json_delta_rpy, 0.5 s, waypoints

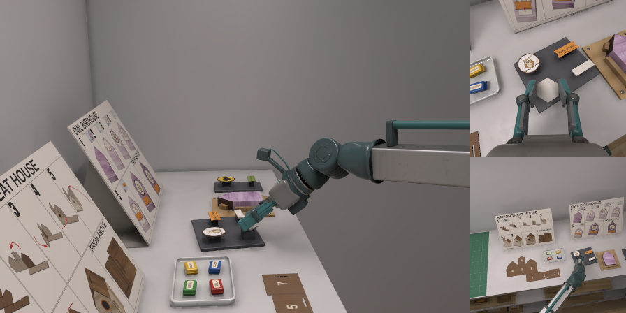R 684 709 50, 28 70 -66, 93 -37 0, 40. Camera -326 796 442, 97 -5 -24, -6 -100 0

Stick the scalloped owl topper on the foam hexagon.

{"arm": {"position": {"x": 80.4, "y": 5.5, "z": 40.0}, "rotation": {"roll": 0.0, "pitch": 0.0, "yaw": -0.1}}}
